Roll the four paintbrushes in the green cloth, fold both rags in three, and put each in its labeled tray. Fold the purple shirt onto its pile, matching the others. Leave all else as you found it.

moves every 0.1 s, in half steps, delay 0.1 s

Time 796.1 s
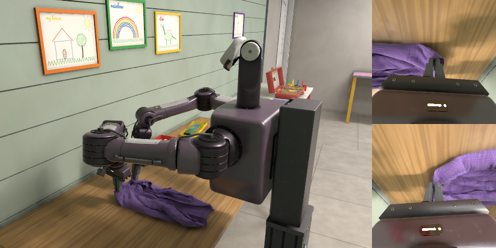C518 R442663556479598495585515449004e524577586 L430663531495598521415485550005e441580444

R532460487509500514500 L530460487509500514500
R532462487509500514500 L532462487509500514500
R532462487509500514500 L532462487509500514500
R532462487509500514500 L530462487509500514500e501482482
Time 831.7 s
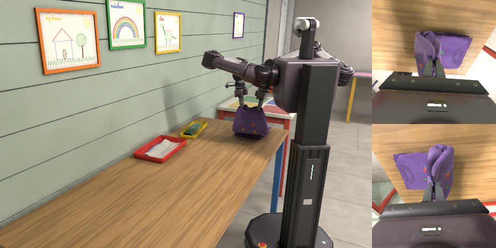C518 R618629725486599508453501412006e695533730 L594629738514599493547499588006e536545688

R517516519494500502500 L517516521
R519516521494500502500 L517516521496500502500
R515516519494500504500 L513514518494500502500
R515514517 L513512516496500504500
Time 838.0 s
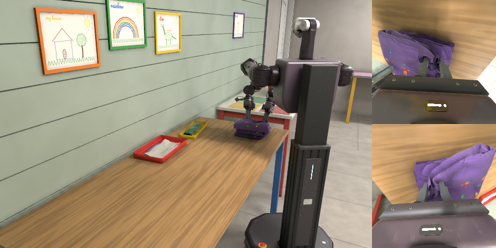C518 R636660754467590472457459419027e717560738 L612659767495590457543541580028e600560731

R513488516512500494500 L513488514512500494500
R513488514512500494500 L510488512512500494500
R511486516512500494500 L508486512512500494500
R509486514512500494500e490478498 L508486510512500494500
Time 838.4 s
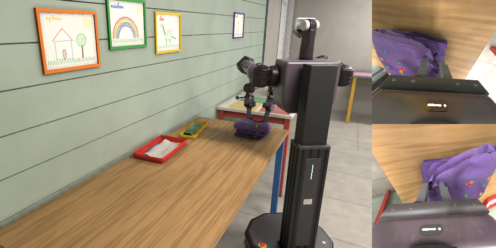C518 R639657758472594480455469416027e717556738 L614657771499594466545531584028e594557730

R508484510512500494500 L508484510512500494500
R508482506512500494500 L506482508512500494500
R506480504514500493500 L504480504512498494500
R504476500512500494500 L502476498512500494500
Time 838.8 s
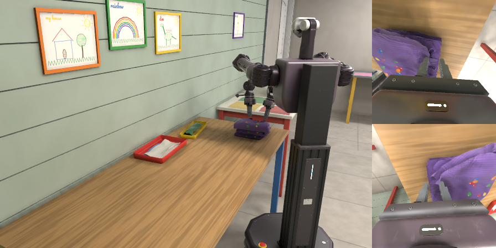C518 R640654761476596489454479414027e716551737 L615654774504596474546522586028e587553729

R502474494512500494500 L498472494512500494500
R500474490512500494500 L498472492514500493500
R500472490512500494500 L496472492514500493500
R500472490512500494500 L496472492512500494500
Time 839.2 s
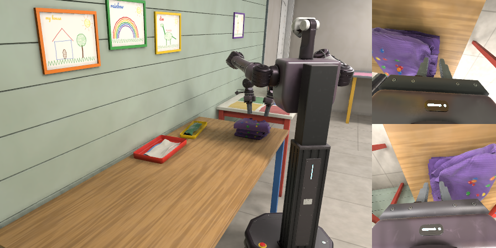C518 R640648760481598498453489412027e716546736 L615648773508598484547511588028e576549725

R502472490512500494500 L498470492510500494500
R502472490512500494500 L498472492510500494500
R502472492512500494500 L496472494512500494500
R500472492512500494500e484474493 L496472492512500494500
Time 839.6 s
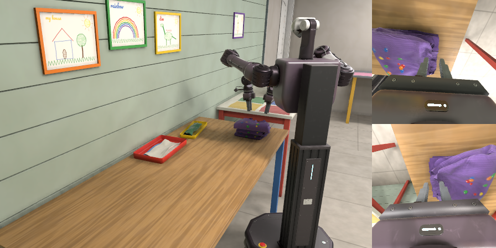C518 R640642758486599507453499412027e715541735 L614642772513599492547501588028e567545720

R500474492512500494500e482472491 L498472492512500494500
R502476492510500494500e488480492 L498476492510500494500
R502480492506500496500 L498482494508500496500
R502486494506500498500 L500486498506500498500
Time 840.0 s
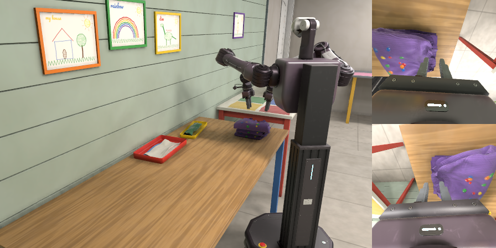C518 R640637757490598515453508412027e712535733 L613637771518598500547491588028e559543714

R504494498 L502492498
hold
R502498498
hold
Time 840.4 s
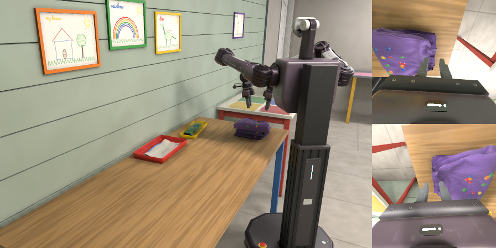C518 R640636757491598517453510412027e712534732 L613636771518598502547489588028e557543713

hold
hold
R504498498 L504498498
L504498500
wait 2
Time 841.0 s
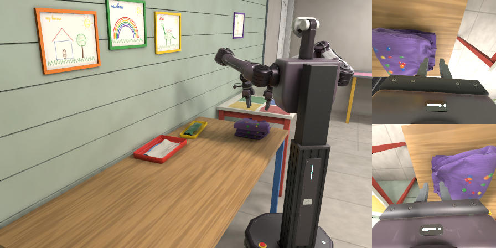C518 R640636756491598517453510412027e712534732 L613635771518598502547490588028e557543713

L502500498
hold
R504500490498500500512 L496500494500500500512
R507504476 L484502489498500502500
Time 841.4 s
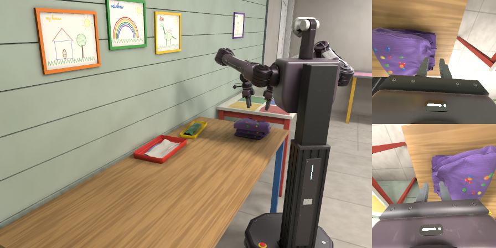C518 R640636756491598517453510412027e712534732 L613636771518598502547490588028e557543713

R511508460496500498500 L469506481498500504500
R512510448494500498500 L459510473498500506500
R514512441494500498500e506502502 L453512472498500506500
R514512441494500498500e504502502 L453512472498500506500
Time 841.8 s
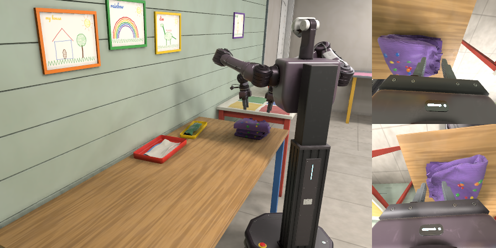C518 R642638747492599513453508412039e714534733 L605638767515599500547492588040e553543710

R514512441492500498500e506506502 L453512472498500508500
R516514439492500498500e506510504 L453514472496500508500
R516514441494500498500e504510504 L453514474496500508500
R514514441494502500500e502510504 L455516472496500508500
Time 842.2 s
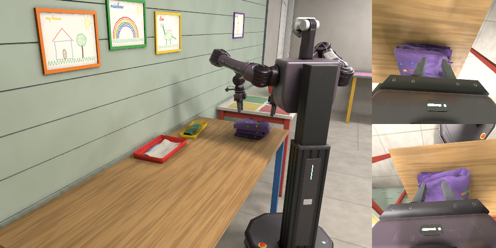C518 R645641735493599508453504412039e715535733 L594641761510599498547497588040e548544706

R510520444494502500500 L459522471498498506500
R504528452494500498500 L467530473
R499540460 L477542475500500502500e484530491
R495548470 L485548479e488536496
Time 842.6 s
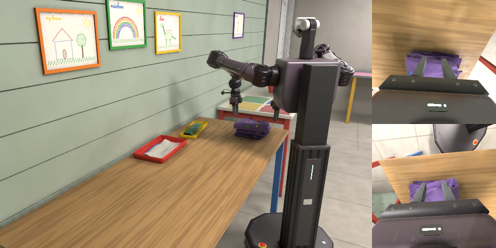C518 R647646724494600504453500412039e714538734 L586647755507600497547499588040e544546701

R493552476 L489548480e494530500
R491552478 L491548480e496524500
R491550478 L491546480e494528498
R491544480 L491542482500500500500e492534496
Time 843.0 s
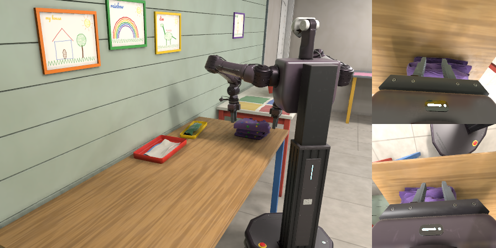C518 R644658719494600503453500412039e707546736 L583659751506600497547500588040e542552700

R493536482 L493534484e496532498
R495530486 L493528486
R500518492 L498516490
R502506496 L502506494
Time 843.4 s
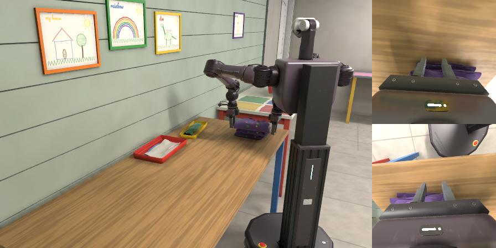C518 R643666715494600503453500412039e702553737 L581666748506600497547500588040e540558699

hold
hold
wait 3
L502496500
hold
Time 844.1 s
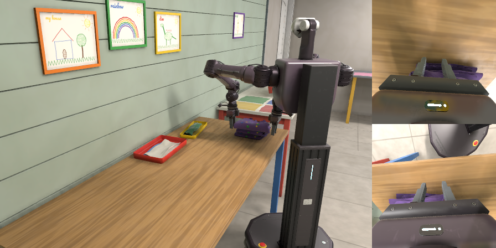C518 R643666715494600503453500412039e702553737 L581666748506600497547500588040e540559699

L502498500
hold
hold
R494498502 L506498496
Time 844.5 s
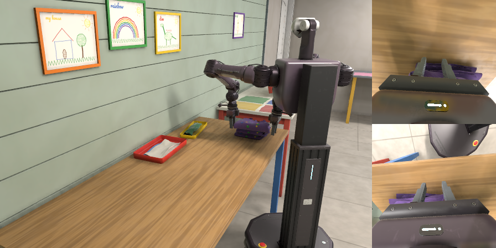C518 R643666715494600503453500412039e702553737 L581666749506600497547500588040e540559699

R488498504 L508496494
R482498509 L510496494
R478498513 L512494494
R476496513 L514494493
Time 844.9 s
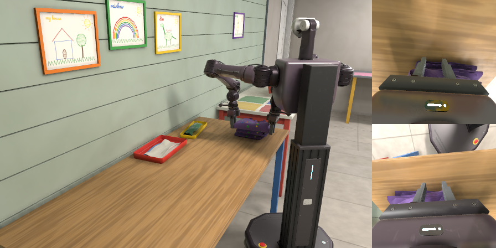C518 R639666717494600503453500412039e700554736 L583666748506600497547500588040e540559699

R476494513e482496497 L512494494
R478492511e484494497 L512492494
R480492511e486496497 L510492494
R484492507 L508494496
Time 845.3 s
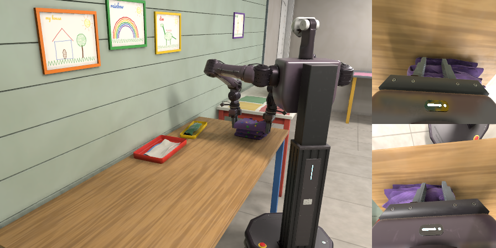C518 R634665720494600503453500412039e696553736 L585665747506600497547500588040e540558699

R488494506500500502500 L506494496
R494496504
R498498502
hold
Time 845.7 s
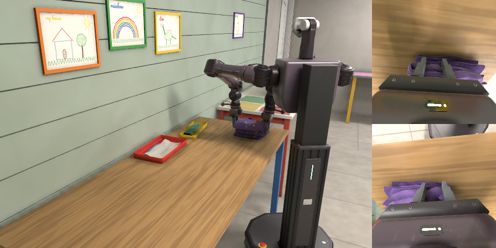C518 R632664721494600503453500412039e695553735 L586664746506600497547500588040e540558699

L502498498
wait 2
R512498494 L492496502
R522494487 L482490509
R531490481 L480478511
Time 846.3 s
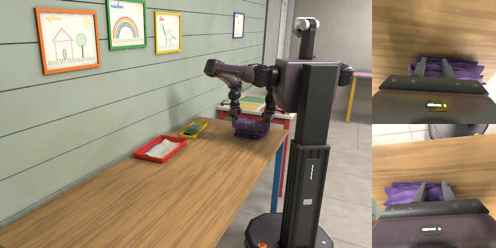C518 R633664721494600503453500412039e696553735 L584664747506600497547500588040e540558699

R535484479 L486466511
R529470485 L492458506
R518458493 L498456502
R510454498e516466495 L502456502
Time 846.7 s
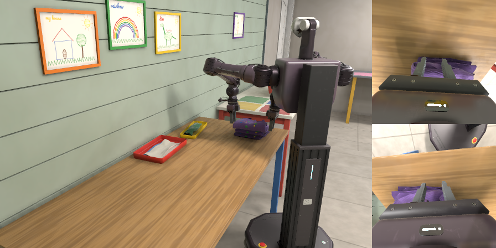C518 R639659718493600503453500412039e702550736 L581656749506600497547500588040e539555697

R506454500 L502456502
R506452502 L504454504
R508454504 L506456506502500498500
R508454508504500498500 L510456508504500496500
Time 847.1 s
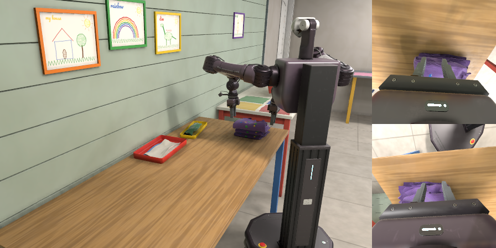C518 R640649718494600503453500412039e705543735 L582647750507600497547499588040e538552695

R508454512508500498500 L512458510506500496500
R509454514508500498500 L510458512506500496500
R509456514508500498500e508466488 L512458512506500496500e502484496
R509456514508500498500 L514458511506500494500e502482496
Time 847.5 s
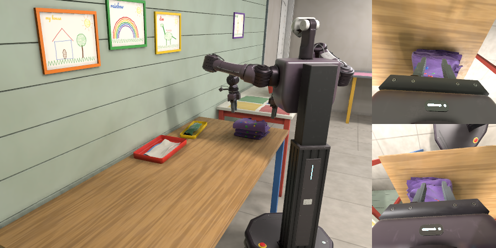C518 R642639721495600508453505412039e708536733 L584638753510599502547494588040e537550693

R509456516510500498500 L514458509506500494500
R509458514508500498500 L512460510506500496500
R508462512506500498500 L510466510504500496500
R508470510506500498500 L508472508504500496500
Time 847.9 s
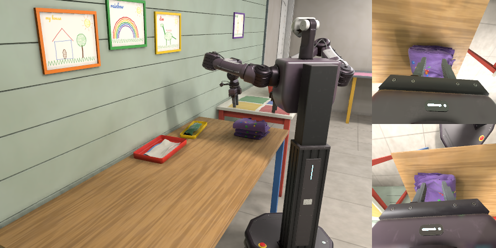C518 R643629725497599515453511412039e710529730 L586629756514599506547488588040e537547691

R504478506 L506478506
R502488502502500500500 L504488500
hold
L502498498
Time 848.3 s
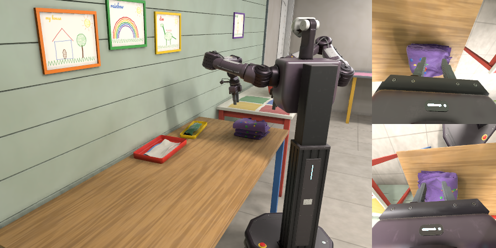C518 R644626726497599517453514413039e711527729 L587626757516599507546486588040e537546690

hold
R500502498500500500482 L504500496500500500482
R490510496500500502500 L508508488
R478520495498500504500 L511520478496500500500
R466528495496500506500 L513530468494502500500
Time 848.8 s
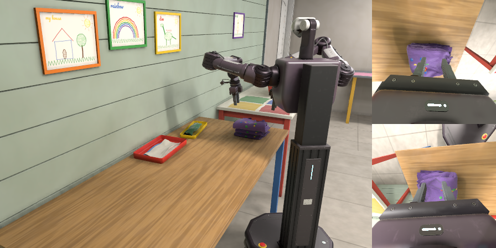C518 R642627726496599517453513413039e710527729 L588627755516599507546487588040e536547690

R460536493494500506500 L517536461492502502500
R456538494494500506500e464528509 L518538457492500502500
R456538494496498506500e464526507 L520538457492500500500
R454538492496498508500e466530507 L520538457492500500500
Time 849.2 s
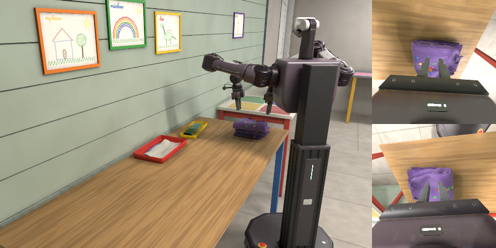C518 R633635725493599512453507412021e703533731 L591635747515599501547493588022e536549691

R456538492494500508500 L519538459492500502500
R460540495494500508500 L517542463492500502500
R464544495496500506500 L515544467492500500500
R476546497498500504500 L511546478
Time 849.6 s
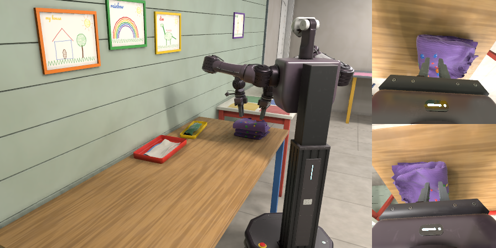C518 R623645724487599508453501412021e696540733 L595645739514599494547499588022e537552693

R488542498 L508542488
R498536498 L504534494
R502528496 L504524496500500500500
R502514498 L502514498e504498508
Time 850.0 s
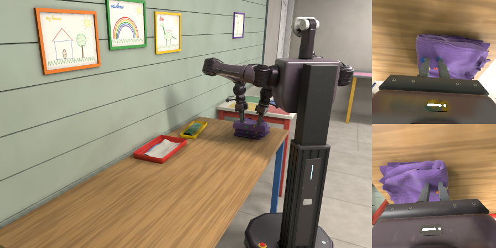C518 R620654724486599508453500412021e692547733 L596654737514599493547500588022e537556694

hold
hold
hold
hold
R502506500 L502506498
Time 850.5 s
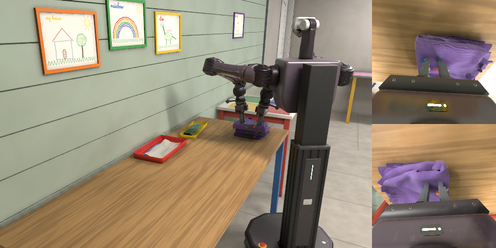C518 R620655723486599508453500412021e692549734 L596655737514599493547500588022e538555695

R502514500e494504498 L502512498
R502516498 L502516498
R504516498 L502516498
R502516498 L502516498
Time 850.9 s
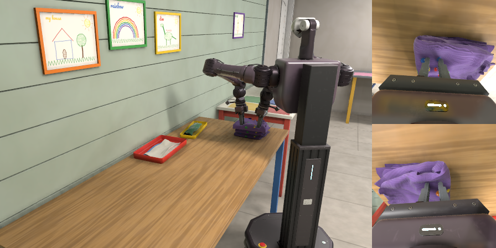C518 R620658724486599508453500412021e691549733 L596658737514599493547500588022e538557696

R502516498e500522504 L502514498
R504514498e500524504 L502510498
hold
hold
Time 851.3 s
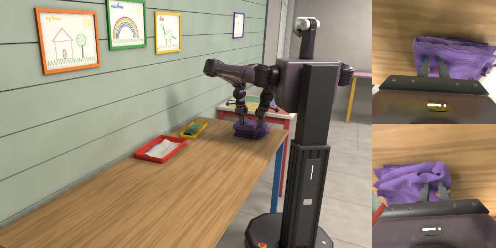C518 R620659724486599508453500412021e691552734 L596659737514599493547500588022e538557696

hold
hold
R504508498
R504506498
R504506498 L502504498
R504506498
hold
hold
R504506498
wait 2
R504492498 L500492498
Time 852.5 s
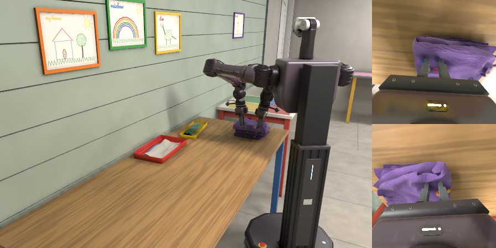C518 R620659724486599508453500412021e691552734 L596659737514599493547500588022e538557696

R506476500 L500476500
R508462504498500498500 L500460502
R512452506 L502448506
R518450511502500500500 L507448516502500500500
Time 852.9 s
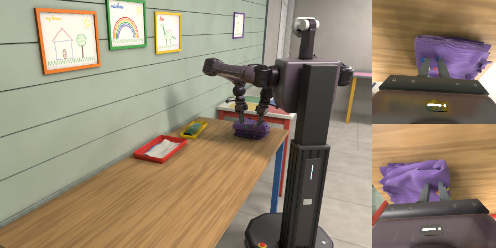C518 R621653724487599507453500412021e693549734 L595653738514599493547500588022e538556695

R523454519504500498500 L511452526
R527458525504500498500e526468497 L513456534504500498500
R529460529504500498500e526466495 L513460538504500498500
R529460527 L513460538504502498500
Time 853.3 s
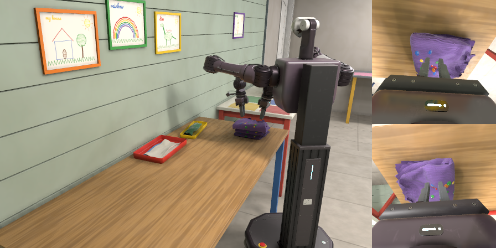C518 R626643729488599509453503412021e699542734 L597643744515599495547497588022e538552696

R529460527504500498500 L513460536504502498500
R527464523504500498500 L511464532504500498500
R523468521 L511466528
R519474517502500498500 L509474522502500500500e514482513
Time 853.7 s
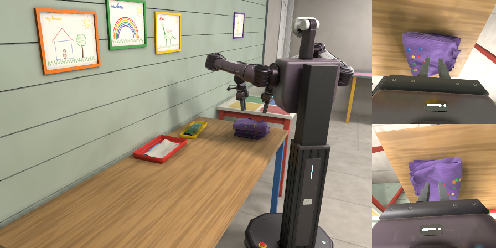C518 R631635735489599512453505412021e706536733 L599635752517599497547494588022e541549699

R514482511 L509480518502500500500
R508490506502500500500 L504488508
hold
hold
